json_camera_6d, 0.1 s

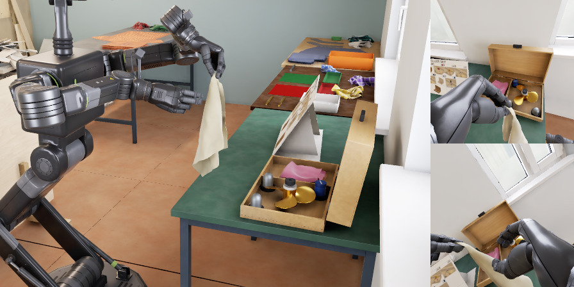R -67 -142 1480, 70 7 71, 67 27 -69, 30, tips 15 25 124, 23 70 126, 6 69 125, -10 40 66, -22 39 60. L 0 -215 1536, 14 98 -13, -95 10 -29, 0, tips 15 -42 125, 24 -50 126, 8 -49 126, -10 -43 56, -22 -42 51. Base. Camera 1556, 2 -93 -36
{"right": {"position": [-0.067, -0.142, 1.480], "rotation": [0.246, -0.959, -0.141, 0.674, 0.273, -0.686], "gripper": 0.030, "thumb": [0.015, 0.025, 0.124], "index": [0.023, 0.070, 0.126], "middle": [0.006, 0.069, 0.125], "ring": [-0.010, 0.040, 0.066], "little": [-0.022, 0.039, 0.060]}, "left": {"position": [0.000, -0.215, 1.536], "rotation": [0.277, -0.164, -0.947, -0.951, 0.097, -0.295], "gripper": 0.000, "thumb": [0.015, -0.042, 0.125], "index": [0.024, -0.050, 0.126], "middle": [0.008, -0.049, 0.126], "ring": [-0.010, -0.043, 0.056], "little": [-0.022, -0.042, 0.051]}, "base": [0.000, 0.000, 0.000]}

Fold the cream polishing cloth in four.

{"right": {"position": [-0.063, -0.142, 1.484], "rotation": [0.225, -0.957, -0.181, 0.618, 0.284, -0.733], "gripper": 0.030, "thumb": [0.015, 0.025, 0.124], "index": [0.023, 0.070, 0.126], "middle": [0.006, 0.069, 0.125], "ring": [-0.010, 0.040, 0.066], "little": [-0.021, 0.039, 0.060]}, "left": {"position": [0.002, -0.213, 1.530], "rotation": [0.356, -0.172, -0.919, -0.916, 0.129, -0.379], "gripper": 0.000, "thumb": [0.017, -0.063, 0.117], "index": [0.021, -0.039, 0.121], "middle": [0.005, -0.040, 0.120], "ring": [-0.010, -0.043, 0.056], "little": [-0.021, -0.041, 0.051]}, "base": [0.000, 0.000, 0.000]}
